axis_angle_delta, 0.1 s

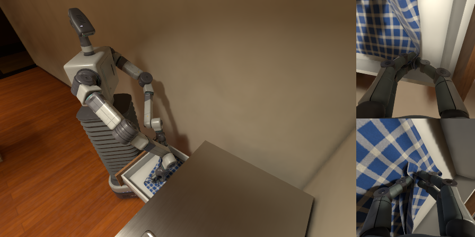R 312 -437 651, -51 -4 -86, -86 -6 51, 11, tips 0 -15 145, 12 14 146, -12 11 147. L 376 -199 719, 8 -24 -97, -67 70 -23, 0, tips 0 6 147, 12 -7 148, -12 -6 148. Camera 480 -1094 1747, 3 77 -63, 99 -8 -6

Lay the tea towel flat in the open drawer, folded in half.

right position: -0.1 0.0 -0.1; gripper: 0.3; thumb: 0.0 0.4 0.0; index: 0.0 -0.4 0.0; middle: 0.0 -0.5 0.0
left position: 0.0 0.0 0.0; rotation: -0.75 0.47 0.47 0.1; thumb: 0.0 -1.4 -0.7; index: 0.0 1.1 -0.5; middle: 0.0 1.1 -0.5
